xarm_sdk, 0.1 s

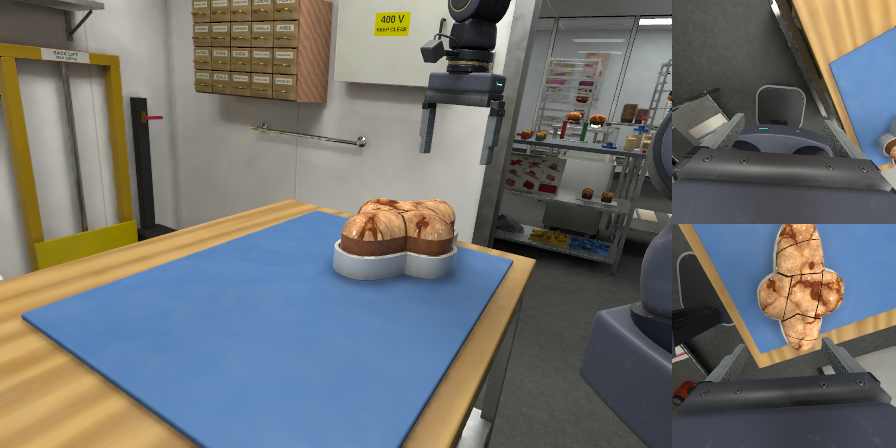R 80 -546 197, 1 0 -100, 32 -95 0, 105. L 349 -9 317, 0 0 -100, 0 -100 0, 110. Base. Camera 534 0 281, -39 -86 -31, -92 39 7
right.set_servo_cartesian([79.8, -546.1, 196.8, -180.0, -0.4, 18.5])
right.set_gripper_position(812)
left.set_servo_cartesian([348.7, -8.7, 316.9, -179.9, 0.1, 0.0])
left.set_gripper_position(850)
base.move(0.0, 0.0, 0.0)

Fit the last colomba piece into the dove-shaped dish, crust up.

right.set_servo_cartesian([79.0, -531.7, 203.2, -179.6, -0.5, 18.5])
left.set_servo_cartesian([348.5, -8.5, 317.0, -180.0, 0.0, 0.0])
base.move(0.0, -0.1, 0.0)
